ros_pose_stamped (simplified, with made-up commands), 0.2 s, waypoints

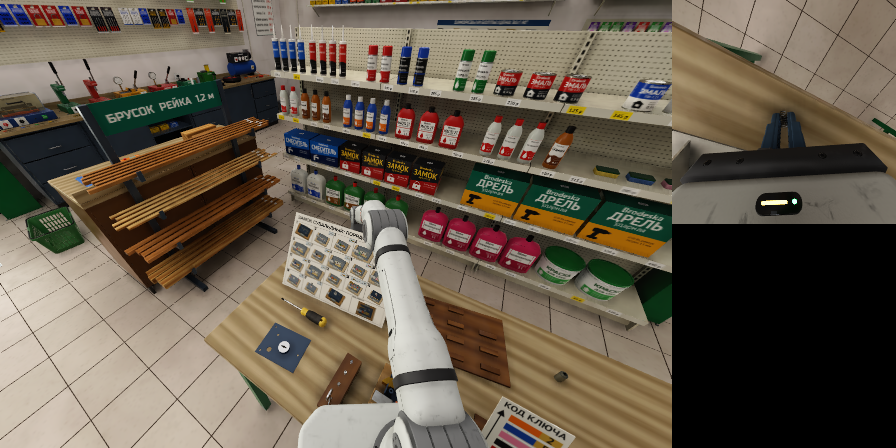R 770 33 16, 1 0 -100, -2 -100 0, 9. Base. Camera 9 148 824, 77 -2 -64, -3 -100 0
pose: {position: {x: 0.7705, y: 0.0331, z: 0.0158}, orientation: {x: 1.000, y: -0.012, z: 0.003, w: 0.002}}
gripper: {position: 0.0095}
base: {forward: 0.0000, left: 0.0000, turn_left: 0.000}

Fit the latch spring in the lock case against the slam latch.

pose: {position: {x: 0.7712, y: 0.0331, z: 0.0154}, orientation: {x: 1.000, y: -0.012, z: 0.003, w: 0.002}}
gripper: {position: 0.0067}
base: {forward: -0.0001, left: 0.0000, turn_left: 0.000}
